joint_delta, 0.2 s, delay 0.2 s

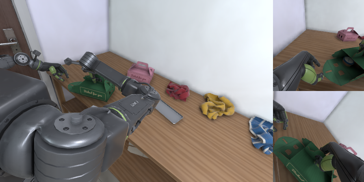R joints 69 16 -75 98 -147 79 -118, 530 42 85, 10 3 -99, 96 27 10, 0, tips 18 42 123, 23 55 125, 7 51 125, -13 49 122, -27 50 109. L joints 29 60 -35 96 86 -40 28, 526 256 42, 2 -67 -74, -100 -3 0, 12, tips 15 -28 124, 16 -66 125, 6 -44 74, -10 -40 66, -22 -39 60. Torso joints 369. Base. Camera -42 -320 540, 78 15 -61, 28 -95 12

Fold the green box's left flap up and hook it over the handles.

R477539533532507465505500t502531483i497483492m498488493r500500500l500500500 L482481497476512519462501t501500500i500500500m500500500r500500500l500500500 B500500500
